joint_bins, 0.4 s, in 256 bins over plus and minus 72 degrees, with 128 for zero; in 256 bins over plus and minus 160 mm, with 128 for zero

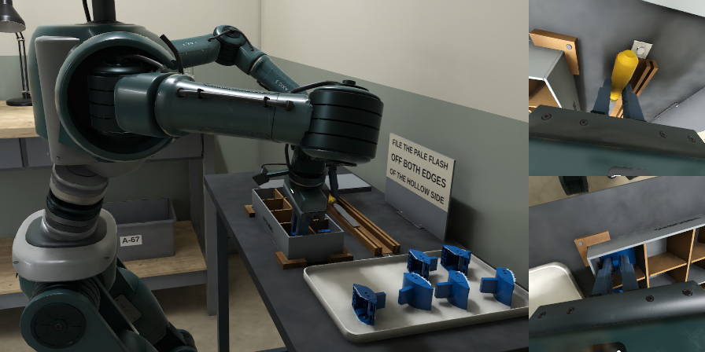R joints 89 43 -109 121 -97 61 -102, 359 -102 43, -1 23 -97, 1 97 23, 14. L joints 101 30 -130 85 -56 41 123, 519 117 33, 5 -37 -93, 100 -2 6, 18. Torso joints 386. Base. Camera 42 -955 451, 27 92 -30, 96 -28 1

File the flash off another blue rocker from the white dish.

136 132 134 131 135 136 139 32 128 128 128 128 128 128 128 0 128 128 128 128
